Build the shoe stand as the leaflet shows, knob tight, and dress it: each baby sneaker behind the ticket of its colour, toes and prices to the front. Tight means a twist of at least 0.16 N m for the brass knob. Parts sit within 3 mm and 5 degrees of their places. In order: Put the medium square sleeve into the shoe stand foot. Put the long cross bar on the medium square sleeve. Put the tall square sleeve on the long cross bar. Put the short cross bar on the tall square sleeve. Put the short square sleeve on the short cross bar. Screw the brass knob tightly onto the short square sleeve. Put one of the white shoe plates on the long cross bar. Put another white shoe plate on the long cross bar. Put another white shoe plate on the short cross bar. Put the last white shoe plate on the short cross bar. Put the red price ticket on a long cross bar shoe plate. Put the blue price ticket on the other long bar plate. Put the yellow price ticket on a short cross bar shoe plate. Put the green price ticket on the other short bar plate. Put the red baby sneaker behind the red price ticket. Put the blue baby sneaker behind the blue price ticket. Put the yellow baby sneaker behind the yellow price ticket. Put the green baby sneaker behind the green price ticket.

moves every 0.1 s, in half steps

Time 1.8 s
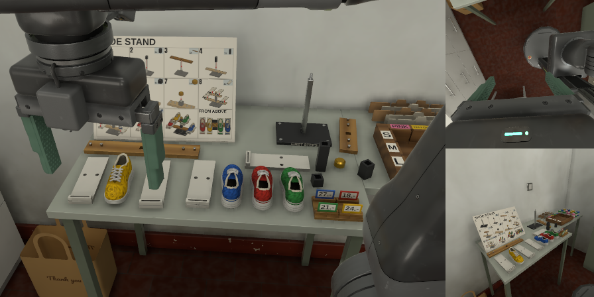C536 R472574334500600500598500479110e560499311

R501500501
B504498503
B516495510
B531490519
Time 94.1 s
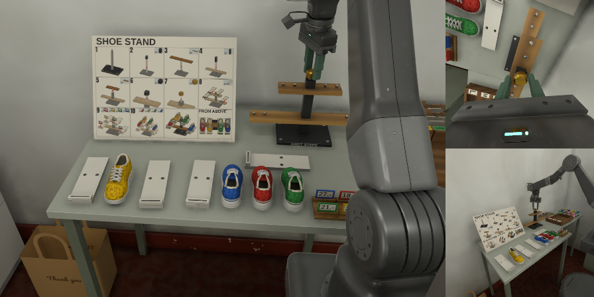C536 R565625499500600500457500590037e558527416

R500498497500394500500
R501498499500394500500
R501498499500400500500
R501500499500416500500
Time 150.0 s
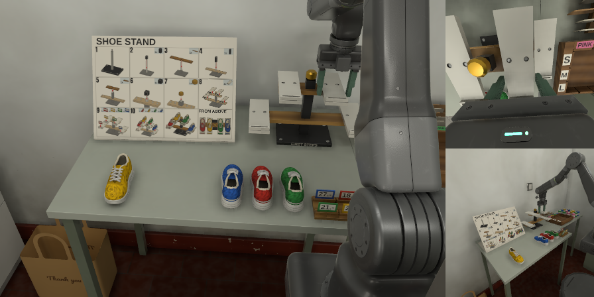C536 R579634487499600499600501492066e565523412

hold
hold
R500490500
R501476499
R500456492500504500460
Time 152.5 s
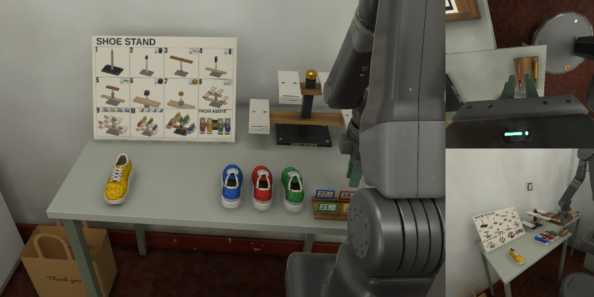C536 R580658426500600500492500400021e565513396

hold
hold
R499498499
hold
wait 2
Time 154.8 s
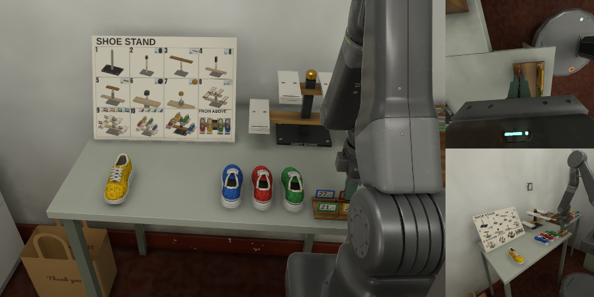C536 R580669426500600500492500400002e564521410

R497464500
R488444510
R471432525
R449444543
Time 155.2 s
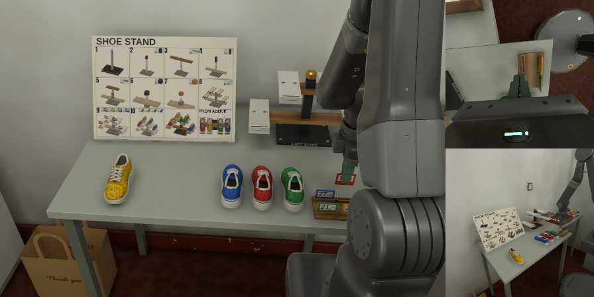C536 R576657430500600501492501400002e563514399

R434464556
R427478566
R426480568
R426480565
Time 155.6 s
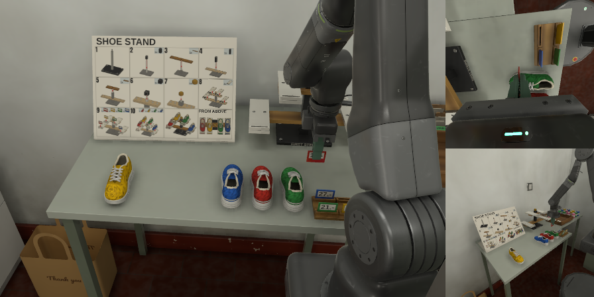C536 R560652445501600500492500400002e555514397

R427478564
R427478566
R427480566
R427480564500498500500
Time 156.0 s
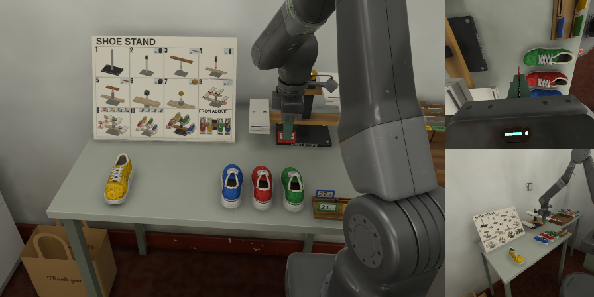C536 R543648459501600500492500400002e547517400

R429480562
R437484556
R448488547
R468502528
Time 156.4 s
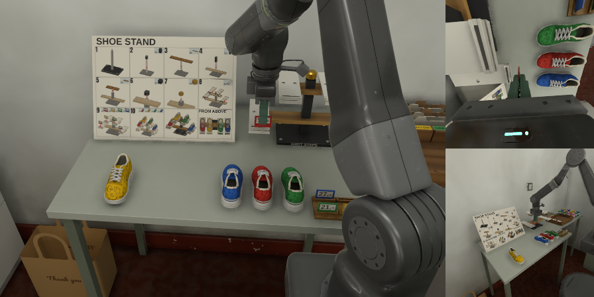C536 R530645471501600500493500400002e541521405

R488512510
R497510503
hold
hold
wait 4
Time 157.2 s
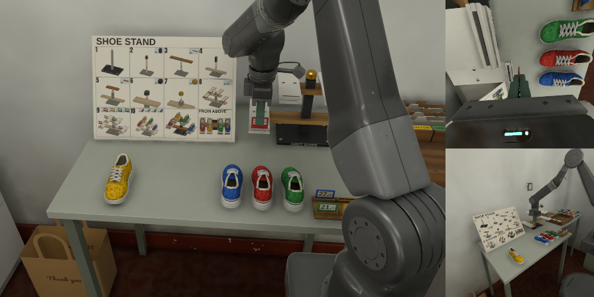C536 R529647472501600500493500400002e539523407

R503498511498500496500
R505500524498500490500
R505506530500500489500
R504510525501500490500
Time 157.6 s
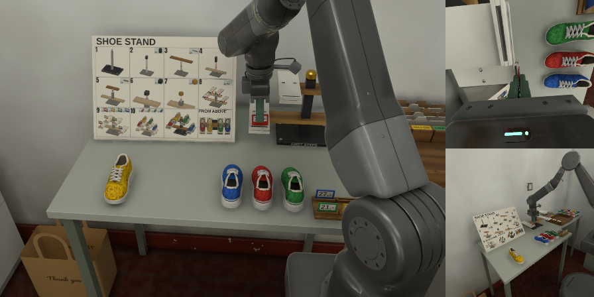C536 R530648477507600499493500400002e538526410

R503512511501500493500
R503510503
R500506500
R499504501
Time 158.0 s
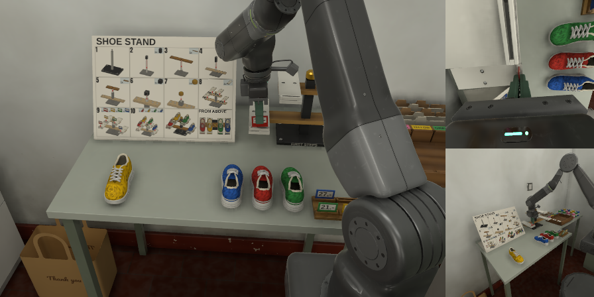C536 R530650479510600500493500400002e536528412

R497504500499500504500
R500502500500500508500
R501502499502500510500
R503504497502500510500
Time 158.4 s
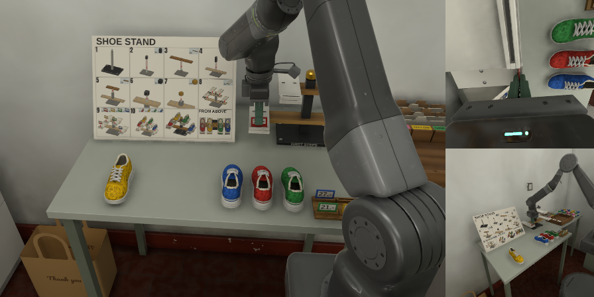C536 R529651479504600500493500400002e537529413

R504504498502500510500
R504504498500502508500
hold
hold
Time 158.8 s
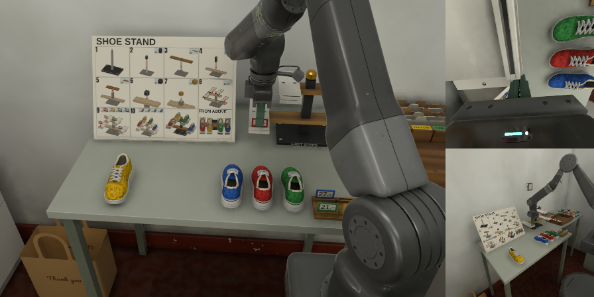C536 R530652479499600500492500400002e539528413

hold
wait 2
R501500499500500500510
hold
hold
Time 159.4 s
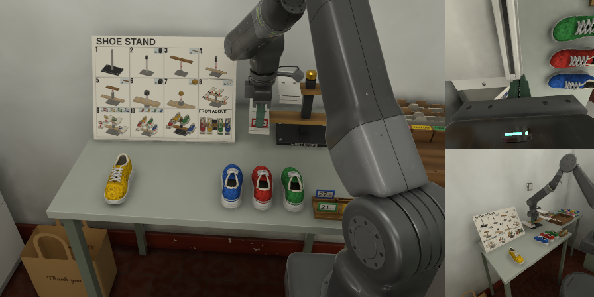C536 R530652479499600500492500400002e539529413

hold
hold
hold
R500488497
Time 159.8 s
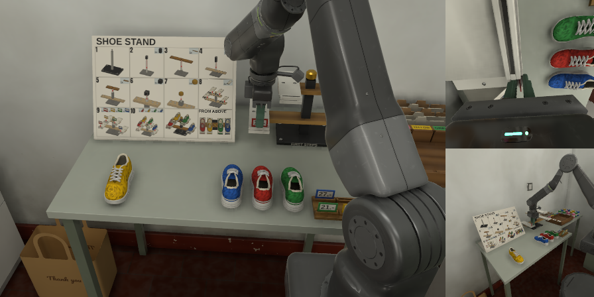C536 R530652479499600500492500400012e539529413

R500472497
R505458494500492500509
R512450487501478499500
R519460477501460496500
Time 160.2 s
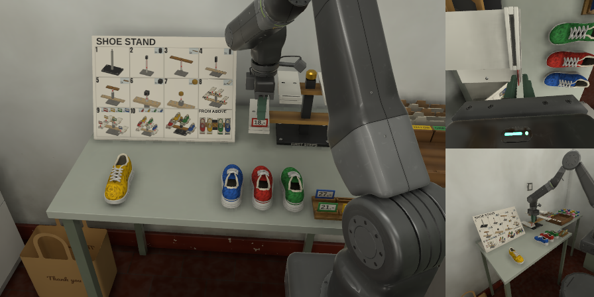C536 R531644478500600500500500400013e541524409

R524484465500446494500
R530504462500438494500
R531508461501434496500
R531508461504434496500
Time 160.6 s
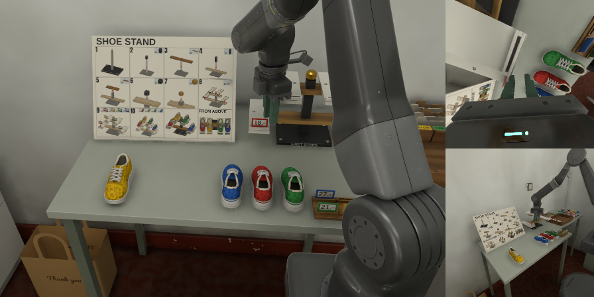C536 R537644470503600501544500410021e543520404

R530508462504434496500
R530508462503434494500
R528508464504434496500
R528508461506434497500
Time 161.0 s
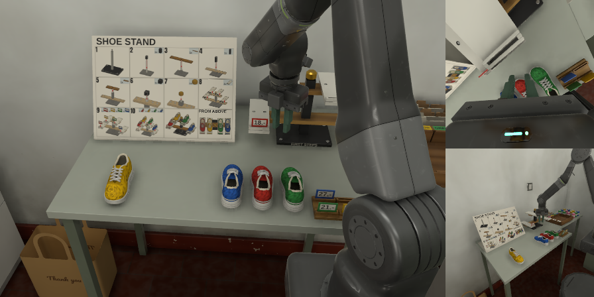C536 R543646462504600507582500443021e545516399

R528508461506434497500
R527508462506434497500
R527508462504434498500
R527508462506434500500
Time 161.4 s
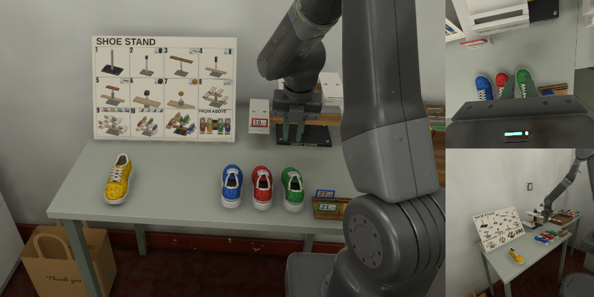C536 R549648454501599512600500490021e549513395

R527508462506434500500
R525508461506432500500
R525510461504432501500
R525508461506434503500
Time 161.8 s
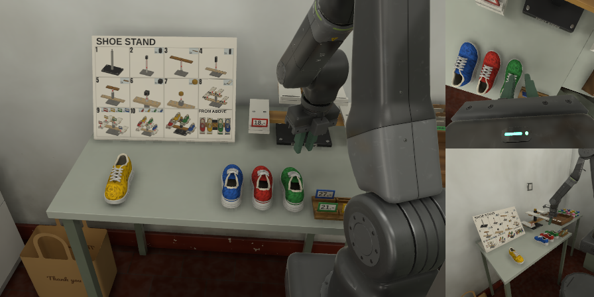C536 R554650446493599515592500540021e553511392

R525508461506434503500
R527508459504434501500
R524510459503432503500
R524510459503432506500
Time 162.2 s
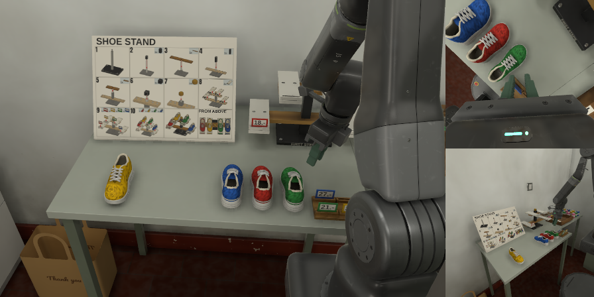C536 R560652437483598512561500579021e559510392

R525508458503434506500
R524510459502438504500
R521514465500444503500
R516518474501458501500
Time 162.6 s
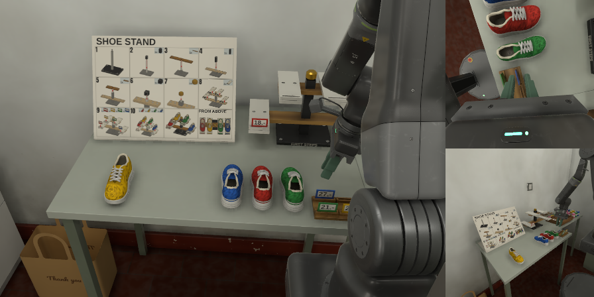C536 R565654430476597505524501597021e565511394

R509520484501476501500
R504518493500488500500
R501508499500496500500
hold
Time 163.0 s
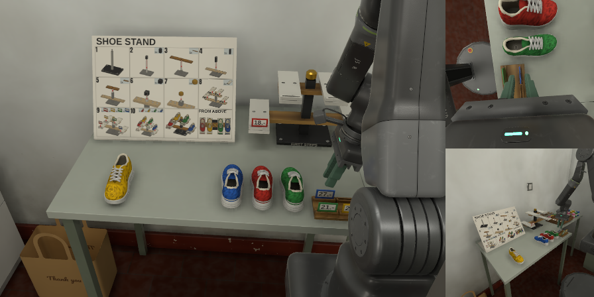C536 R566658427474597502507500600021e567513398

R500498497
hold
hold
hold
R500516497500500500496
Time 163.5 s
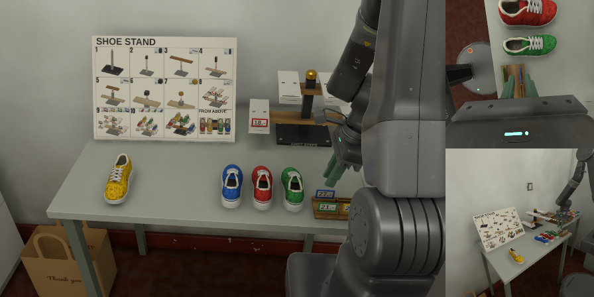C536 R566658427474597502507500600021e567513398

R500532497
R499542499
R500542500
R501532499
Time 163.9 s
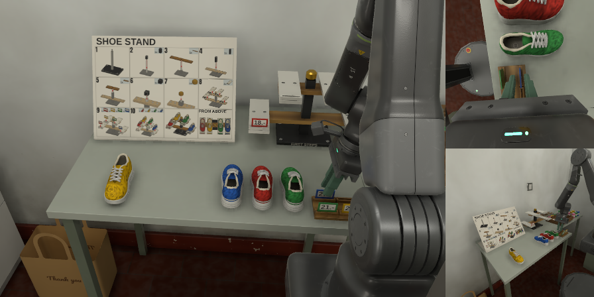C536 R566666427474597501507500600017e567519407

R501520499
R500510497
hold
hold
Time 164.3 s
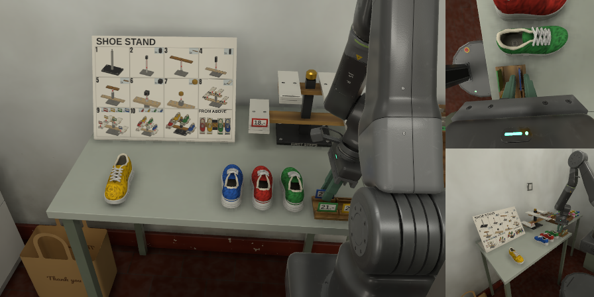C536 R566669427474597502507500600017e568521410

R499498499500500500483
hold
hold
hold
hold
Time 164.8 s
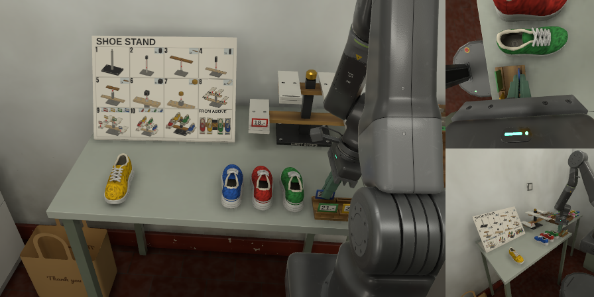C536 R566669427474597502507500600002e567521410

R501500499
hold
hold
hold
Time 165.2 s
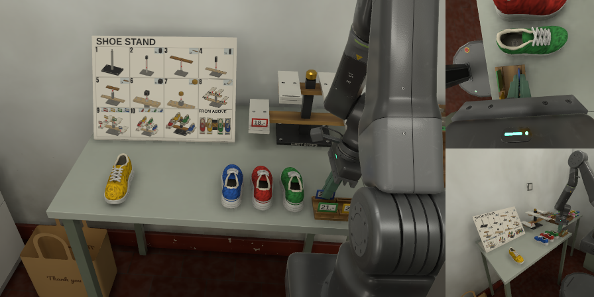C536 R566669427474597502507500600002e568521410

hold
R500482500
R503464503
R519450521
